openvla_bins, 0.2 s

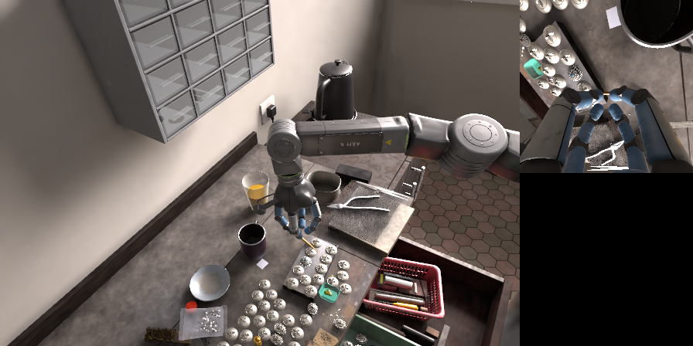R 101 139 855, 20 83 52, 26 -56 79, 18, tips 0 -17 147, 18 0 147, 0 17 146, -17 0 146. Camera 1515, -10 -74 -66

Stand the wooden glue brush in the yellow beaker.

130 135 133 125 130 126 31 128 128 128 128 128 128 128 128 128 128 128 128
